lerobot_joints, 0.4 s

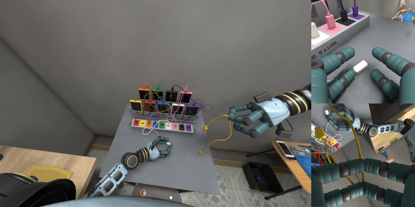R joints 32 91 -23 123 145 -78 -123, 331 -202 328, -16 78 -60, -84 21 50, 0, tips 19 -3 107, 19 5 108, -19 5 108, -19 -5 108. L joints -25 16 -28 114 56 -26 30, 356 -29 29, 55 -76 -34, -81 -59 0, 23, tips 19 20 131, 19 -19 131, -19 -20 131, -19 19 131. Torso joints 745. Base. Camera 129 8 624, 66 8 -74, 13 -99 0
{"right_j1.pos": 32.1, "right_j2.pos": 91.2, "right_j3.pos": -23.4, "right_j4.pos": 122.5, "right_j5.pos": 145.3, "right_j6.pos": -77.8, "right_j7.pos": -123.3, "right_grip.pos": 0, "right_thumb_x.pos": 18.6, "right_thumb_y.pos": -3.4, "right_thumb_z.pos": 106.9, "right_index_x.pos": 18.6, "right_index_y.pos": 5.1, "right_index_z.pos": 107.7, "right_middle_x.pos": -18.6, "right_middle_y.pos": 5.0, "right_middle_z.pos": 108.2, "right_ring_x.pos": -18.6, "right_ring_y.pos": -5.4, "right_ring_z.pos": 108.4, "left_j1.pos": -25.1, "left_j2.pos": 15.9, "left_j3.pos": -28.2, "left_j4.pos": 113.9, "left_j5.pos": 56.1, "left_j6.pos": -25.7, "left_j7.pos": 29.9, "left_grip.pos": 20, "left_thumb_x.pos": 19.0, "left_thumb_y.pos": 19.8, "left_thumb_z.pos": 131.3, "left_index_x.pos": 18.6, "left_index_y.pos": -19.2, "left_index_z.pos": 131.2, "left_middle_x.pos": -18.6, "left_middle_y.pos": -19.7, "left_middle_z.pos": 131.4, "left_ring_x.pos": -18.6, "left_ring_y.pos": 19.2, "left_ring_z.pos": 130.9, "t1.pos": 745.1, "forward.pos": 0.0, "left.pos": 0.0, "turn_left.pos": 0.0}

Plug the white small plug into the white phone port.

{"right_j1.pos": 32.1, "right_j2.pos": 91.0, "right_j3.pos": -23.3, "right_j4.pos": 122.5, "right_j5.pos": 145.2, "right_j6.pos": -77.9, "right_j7.pos": -123.1, "right_grip.pos": 0, "right_thumb_x.pos": 18.6, "right_thumb_y.pos": 12.4, "right_thumb_z.pos": 90.2, "right_index_x.pos": 18.6, "right_index_y.pos": -17.9, "right_index_z.pos": 78.6, "right_middle_x.pos": -18.6, "right_middle_y.pos": -18.4, "right_middle_z.pos": 78.4, "right_ring_x.pos": -18.6, "right_ring_y.pos": 18.3, "right_ring_z.pos": 78.4, "left_j1.pos": -30.5, "left_j2.pos": 13.2, "left_j3.pos": -27.5, "left_j4.pos": 115.7, "left_j5.pos": 51.0, "left_j6.pos": -22.5, "left_j7.pos": 30.9, "left_grip.pos": 21, "left_thumb_x.pos": 19.0, "left_thumb_y.pos": 20.1, "left_thumb_z.pos": 131.3, "left_index_x.pos": 18.6, "left_index_y.pos": -19.5, "left_index_z.pos": 131.2, "left_middle_x.pos": -18.6, "left_middle_y.pos": -17.3, "left_middle_z.pos": 130.6, "left_ring_x.pos": -18.6, "left_ring_y.pos": 20.0, "left_ring_z.pos": 131.3, "t1.pos": 745.0, "forward.pos": 0.0, "left.pos": 0.0, "turn_left.pos": 0.0}
